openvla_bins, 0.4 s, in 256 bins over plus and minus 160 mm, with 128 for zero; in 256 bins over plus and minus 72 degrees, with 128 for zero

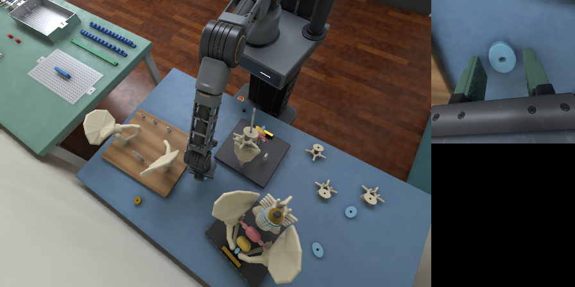R -44 119 873, 7 40 91, 96 21 -17, 50. Base. Camera 868, -7 -40 -91

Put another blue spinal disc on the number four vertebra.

129 132 138 128 128 129 27 128 128 128
